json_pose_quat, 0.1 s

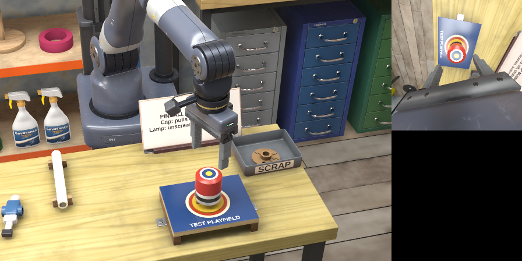R 570 144 181, -1 0 -100, -89 -46 0, 76. Camera 1597 -119 1036, -78 18 -60, 21 98 2
{"arm": {"position": [0.570, 0.144, 0.181], "rotation": [0.001, 0.854, -0.520, -0.002], "gripper": 0.076}}

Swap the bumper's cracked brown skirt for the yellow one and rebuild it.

{"arm": {"position": [0.570, 0.144, 0.204], "rotation": [0.002, 0.854, -0.520, -0.003]}}
